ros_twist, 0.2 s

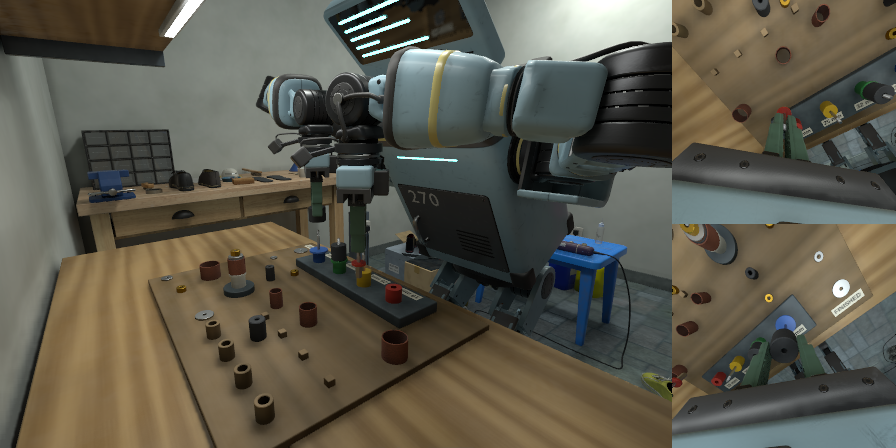R 403 -98 153, 1 -1 -100, -47 -88 1, 36. L 467 129 144, 1 0 -100, -71 -70 0, 5. Base. Camera 780 526 308, -55 -80 -25, -82 57 -3

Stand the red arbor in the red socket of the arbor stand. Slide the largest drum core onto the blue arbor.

right_twist: {linear: {x: -0.007, y: -0.012, z: -0.042}, angular: {x: 0.00, y: 0.02, z: 0.00}}
right_gripper: {position: 0.030}
left_twist: {linear: {x: -0.192, y: 0.027, z: 0.004}, angular: {x: 0.00, y: 0.00, z: 0.00}}
left_gripper: {position: 0.000}
cmd_vel: {linear: {x: 0.000, y: 0.000}, angular: {z: 0.00}}
